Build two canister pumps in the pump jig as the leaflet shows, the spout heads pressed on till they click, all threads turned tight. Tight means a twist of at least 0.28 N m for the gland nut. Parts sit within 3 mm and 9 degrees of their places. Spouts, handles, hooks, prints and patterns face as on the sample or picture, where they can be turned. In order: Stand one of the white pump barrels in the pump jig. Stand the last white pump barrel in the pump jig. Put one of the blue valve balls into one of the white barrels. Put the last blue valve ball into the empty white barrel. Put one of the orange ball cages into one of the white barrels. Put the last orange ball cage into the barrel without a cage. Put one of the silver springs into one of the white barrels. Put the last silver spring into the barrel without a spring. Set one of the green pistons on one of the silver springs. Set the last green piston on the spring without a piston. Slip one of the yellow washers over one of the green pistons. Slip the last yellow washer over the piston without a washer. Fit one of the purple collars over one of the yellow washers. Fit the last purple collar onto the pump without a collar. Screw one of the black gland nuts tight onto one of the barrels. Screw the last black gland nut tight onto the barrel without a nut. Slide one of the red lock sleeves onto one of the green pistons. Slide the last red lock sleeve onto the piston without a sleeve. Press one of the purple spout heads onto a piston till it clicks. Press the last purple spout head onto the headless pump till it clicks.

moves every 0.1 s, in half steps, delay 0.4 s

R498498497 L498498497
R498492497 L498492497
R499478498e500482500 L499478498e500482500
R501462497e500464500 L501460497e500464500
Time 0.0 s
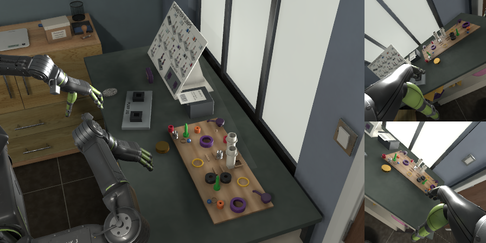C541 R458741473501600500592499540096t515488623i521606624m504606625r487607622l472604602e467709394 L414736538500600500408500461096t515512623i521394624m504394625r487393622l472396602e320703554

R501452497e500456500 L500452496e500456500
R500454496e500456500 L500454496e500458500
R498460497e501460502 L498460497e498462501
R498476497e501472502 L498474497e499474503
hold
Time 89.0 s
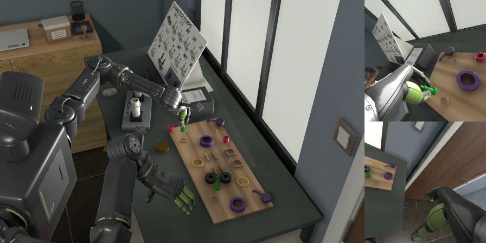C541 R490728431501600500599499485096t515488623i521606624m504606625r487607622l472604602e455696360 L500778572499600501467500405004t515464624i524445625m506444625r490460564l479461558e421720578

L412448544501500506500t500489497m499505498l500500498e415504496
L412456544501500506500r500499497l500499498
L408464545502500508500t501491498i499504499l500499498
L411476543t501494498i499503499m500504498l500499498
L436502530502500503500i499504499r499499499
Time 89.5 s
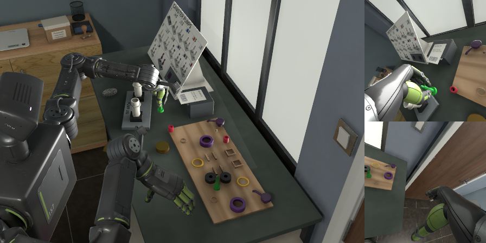C541 R490728431501600500599499485096t515488623i521606624m504606625r487607622l472604602e455696360 L477761583493600503467500405003t515464624i524446625m506445625r490460560l479460555e398719579

L466522516502500503500l500499499
L487518506t500493498r500498499
hold
hold
L499498498
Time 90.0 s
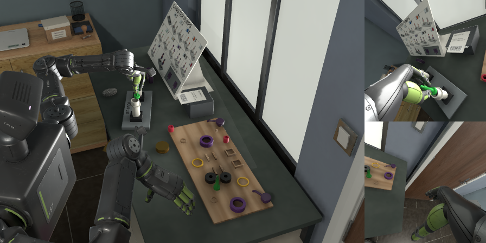C541 R490728431501600500599499485096t515488623i521606624m504606625r487607622l472604602e455696360 L454755594489599504467500406004t515464624i524445625m506445625r490459557l478459552e376719575

hold
L501502497503500501500
L504506495506500501500e509504504
L504506495
L502502496
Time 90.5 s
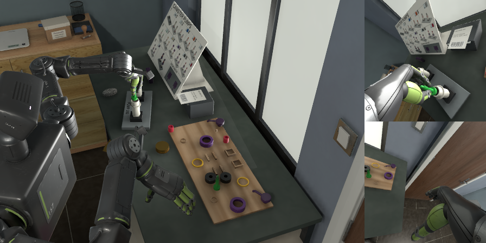C541 R490728431501600500599499485096t515488623i521606624m504606625r487607622l472604602e455696360 L453757595488599505467500406004t515464624i524446625m506445625r490457556l478458551e374719574

L502502496
L501502497
L494504499496500490500
L489506502494500483500
hold
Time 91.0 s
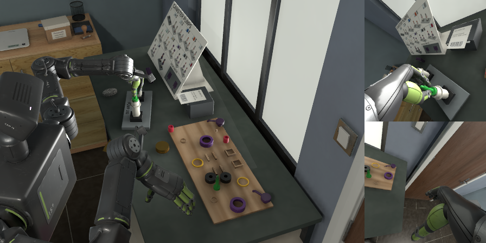C541 R490728431501600500599499485096t515488623i521606624m504606625r487607622l472604602e455697360 L453759595487599507467502406004t515464624i524446625m506445625r490457556l478458551e375719574

L494500499498500497500
hold
hold
L496504500498500492500
L491508501496500486500
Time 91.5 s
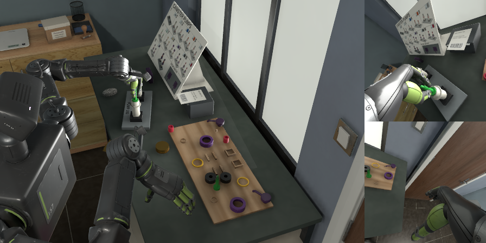C541 R490728431501600500599499485096t515488623i521606624m504606625r487607622l472604602e455697360 L453760595495600504467502406004t515464624i524446625m506445625r490457556l478458551e370721573

L492510498
L496512498
hold
hold
hold
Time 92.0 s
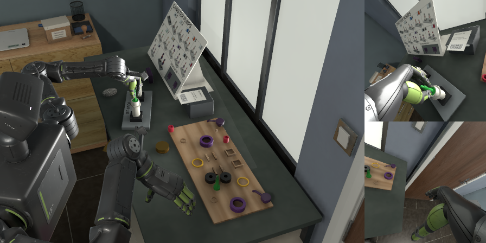C541 R490728431501600500599499485096t515488623i521606624m504606625r487607622l472604602e455697360 L452762595501600502468502405004t515464624i524446625m506445625r490457556l478458551e367722571

hold
L497504499
L499510498
L499508498
Lt499491497m500503499
Lt499490497i499504498
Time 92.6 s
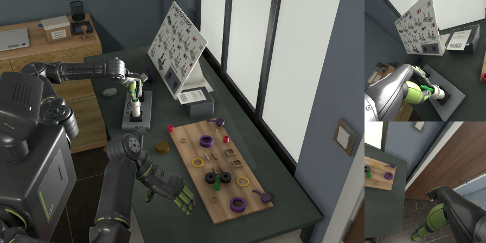C541 R490728431501600500599499485096t515488623i521606624m504606625r487607622l472604602e455697360 L452763595501600502467502405004t515464624i524446625m506445625r490457556l478458551e366722570

Lt500489496i499505498m500504499
hold
L499502498t500490497
L499498498t500493498i499504499m500503499
Lt500498499i500501499m500501499
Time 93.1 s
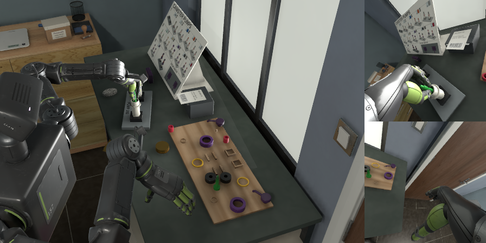C541 R490728431501600500599499485096t515488623i521606624m504606625r487607622l472604602e456697360 L452764595501600502468503405003t515463624i524446625m506445625r490457556l478458551e366722570

Lt500501500i500499500m500499500
Lt500503500i500497500m500497500
Lt500505500i500495500m500495500
Lt500509500i501489500m500489500r500501502l501502502
Lt500506500i500491500m500492500r500502506l501503503
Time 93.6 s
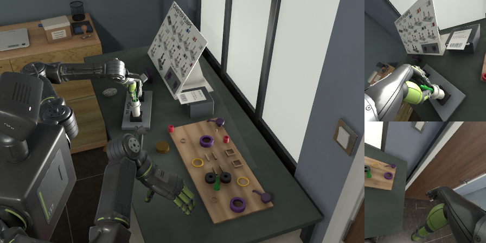C541 R490728431501600500599499485096t515488623i521606624m504606625r487607622l472604602e455697360 L452764595501600502468502405004t515464624i524445625m506445625r490457556l478458551e366722570

Lr500501504l500502505
L499492498i499499500r500501503
L499468498r500500502l500500502e506504501
L500442496l501500502
L510420487499504498500r500500502
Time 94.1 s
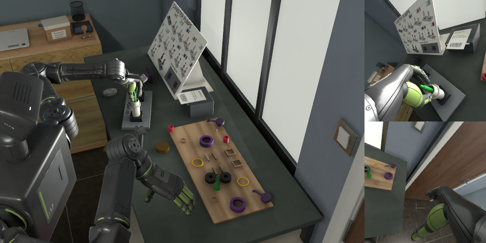C541 R490728431501600500599499485096t515488623i521606624m504606625r487607622l472604602e455697360 L452764595501600502468502405023t515472624i524435625m506434625r490459560l479461554e366722570

L521410473500508500500i500499500r500501504l500500503
L539428448500510500500t501496500i500501500m500502500r500501502l500500501
L557456425498512501500t500501500i500499500m500499500r500500502l500500502e576492528
Re499500503 L567480414498512501500t500497500i500502500m500501500l501500500e584484526
L569494410500512500500t500501500i500499500m500499500l500500501e587476519
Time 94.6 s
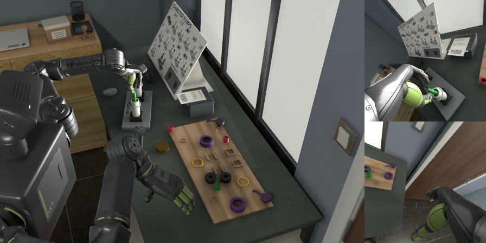C541 R490728431501600500599499485096t515488623i521606624m504606625r487607622l472604602e456696359 L453751594502600502466502406023t515472624i524434625m506434625r490459563l479461558e368722571

L567504410500512500500t500496500i500501500m500502500l500500499
L566510413500512500500t501493498i500503499m500504499r499500497l500500498
L566516413500512500500t501490497i499505499m500505498
L566518413500512500500t500503501i500500501m500499501r500500501l500500501
L564520414500512500500t499507502r500500502
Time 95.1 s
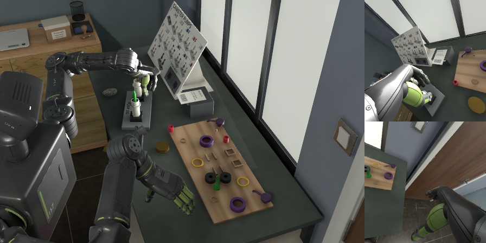C541 R490728431501600500599499485096t515488623i521606624m504606625r487607622l472604602e455696360 L470743573501600501456502410021t515470624i524435625m506434625r491460566l479461560e388717578

L564522416498512501500r500500502
L564526416497512499500
L563528415499514498500
Re501500502 L563528415502514499500e591510461
L563528415500512500500
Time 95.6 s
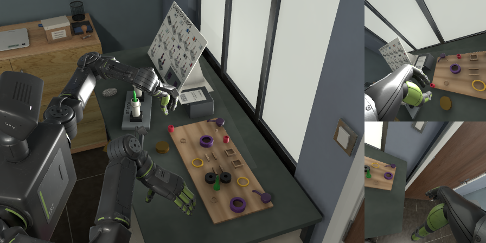C541 R490728431501600500599499485096t515488623i521606624m504606625r487607622l472604602e455696360 L489748550501600501446501416019t515469624i523436626m506436626r490460566l478461559e417717579

L562530417499512498500
L560534418499512498500
L560534418500512500500
L560536418500512500500
L559540419499512498500e557514439
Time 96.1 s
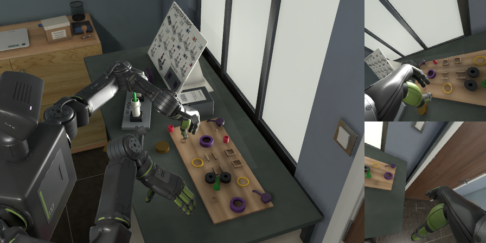C541 R490728431501600500599499485096t515488623i521606624m504606625r487607622l472604602e455696360 L506756529500600501437501423021t515471624i523435626m506435626r490460566l478461560e443721569

L554542427499512498500
L543536443499510498500
L525530464499506498500
L510516482
hold
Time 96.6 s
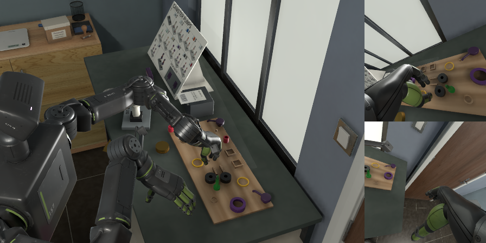C541 R490728431501600500599499485096t515488623i521606624m504606625r487607622l472604602e455696360 L524767507500600500428500430021t515471624i523435626m506435626r490460566l478461560e462726553

L497498499500502500500
hold
hold
L499532498
L497564499
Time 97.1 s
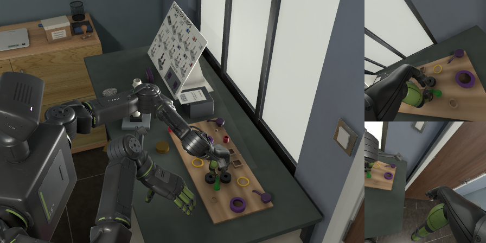C541 R490728431501600500599499485096t515488623i521606624m504606625r487607622l472604602e455696360 L531774498500600500425500434021t515471624i523435626m506435626r490460566l478461560e468729546

L497554499
L497526499t500494500i500506500m500506500
L496510498
Li500507500m500506500
L499498498t500495500i500507500m500506500
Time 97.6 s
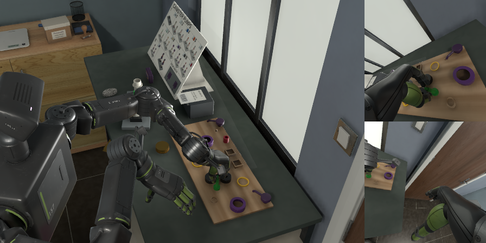C541 R490728431501600500599499485096t515488623i521606624m504606625r487607622l472604602e455696360 L531783499500600500424500435021t515471624i523435626m506435626r490460566l478461560e467732545

Lt500496500i500507500m500506500
Lt500497500i500507499m500506499
Lt501496498i499503498m500502498
Lt501491497i499503498m500503498r500500498l501500499
L497494499t502486495i499504498m500504497r500500497l501500497
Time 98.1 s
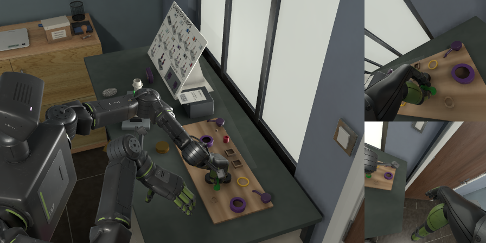C541 R490728431501600500599499485096t515488623i521606624m504606625r487607622l472604602e455696360 L531785498500600500424500434007t515465625i524443626m506442626r490460566l478461560e467734545

L494476501i499506498
L491452508m500506497r500500497l501500497
L479436531503500501500t501490497r500500497l501499497e486468527
L466428556e470464547
L455434572502500503500r500500497l500500498e453468562
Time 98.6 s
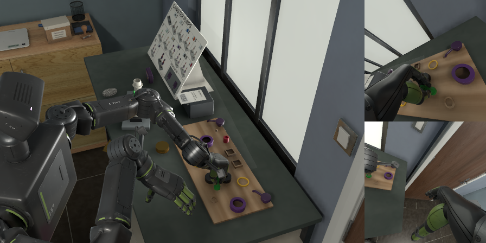C541 R490728431501600500599499485096t515488623i521606624m504606625r487607622l472604602e455696360 L531785499500600500424500434003t515463624i524446626m506445626r490460564l479461558e467734545

L449446581502500503500l500500498e444474562
L448456584r500499497l500500498e434478564
L449460585503500501500e429476560
L447466586504500502500
L447468589502500503500t501489496r500499499l500499499
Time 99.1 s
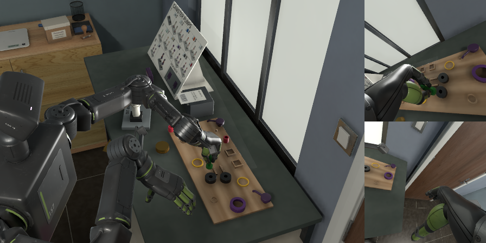C541 R490728431501600500599499485096t515488623i521606624m504606625r487607622l472604602e455696360 L523768512499600501424500435003t515463624i524446626m506445625r490460560l479461554e460726555

L447472589502500503500
L445474590
L445476590502500503500r499499499l500499499
L443478591
L443480591504500502500
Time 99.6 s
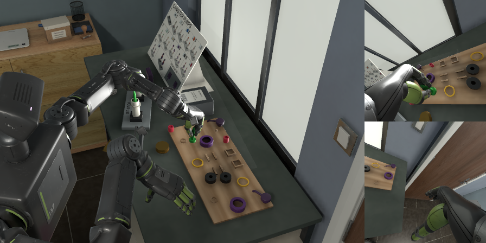C541 R490728431501600500599499485096t515488623i521606624m504606625r487607622l472604602e455696360 L508759536497600503424500435003t515463624i524446626m506445625r490459557l479460552e439721571

L443482591
L445484590
L445486590503500501500
L444486593504500502500
L444488593e427500491
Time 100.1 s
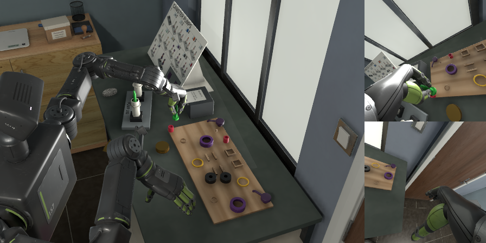C541 R490728431501600500599499485096t515488623i521606624m504606625r487607622l472604602e455696360 L493754562495600506424500435003t515463624i524446626m506445625r490458556l478459551e412718579

L443490591501498502500e434502489
L443492591504498502500e441500487
L443494591e452502487
L443496591e457504487
L443500591501500502500e465504489
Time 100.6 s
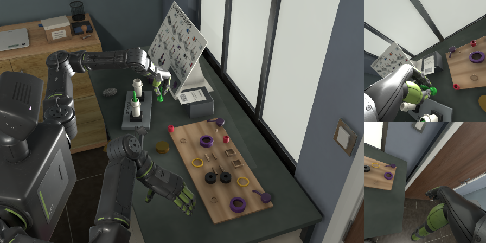C541 R490728431501600500599499485096t515488623i521606624m504606625r487607622l472604602e455696360 L478751587494600507424500435003t515463624i524446626m506445625r490458556l478459551e388716578

L443504591504500502500e473504491
L448508588e479504492
L451516581503500501500e488506496
L463524558e494510499
L478526532503500501500
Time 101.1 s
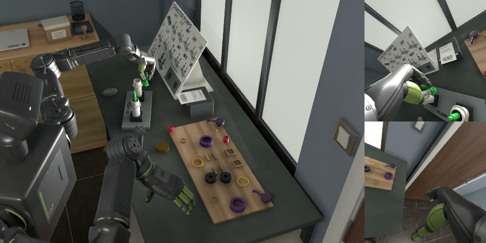C541 R490728431501600500599499485096t515488623i521606624m504606625r487607622l472604602e455696360 L462751613492599509425500434003t515463624i524446626m506445625r490458556l478459551e375716574

L490516511
L498504501
hold
hold
hold
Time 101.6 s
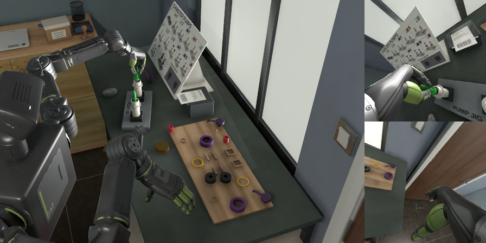C541 R490728431501600500599499485096t515488623i521606624m504606625r487607622l472604602e455696359 L452757630491599511425500434003t515463624i524446626m506445625r490458556l478459551e371718573

hold
L498500497501500497500
L498504497500500493500
L500504496
L501504494
L501504494
L502502496
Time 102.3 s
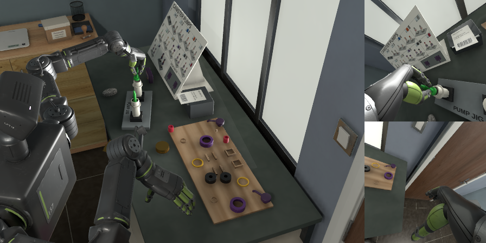C541 R490728431501600500599499485096t515488623i521606624m504606625r487607622l472604602e455696359 L452757630492599511425501434003t515463624i524446626m506445625r490458556l478459551e371719573

L497502502493500493500
L493504504488500488500
L493504504490500492500
hold
hold
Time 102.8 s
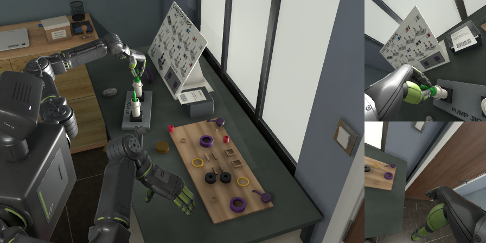C541 R490728431501600500599499485096t515488623i521606624m504606625r487607622l472604602e455696359 L453759629494599511425503434002t515463624i524446626m506445625r490458556l478459551e370719572

hold
L497504499495500496500
L494510501491500494500
L494512501492500495500
L497512499
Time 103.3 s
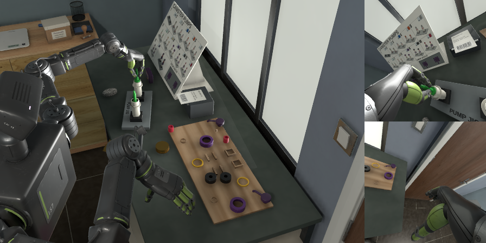C541 R490728431501600500599499485096t515488623i521606624m504606625r487607622l472604602e455696359 L452760630500600505425503434002t515463624i524446626m506445625r490458556l478459551e369721572

L499508498
hold
hold
hold
L499504498
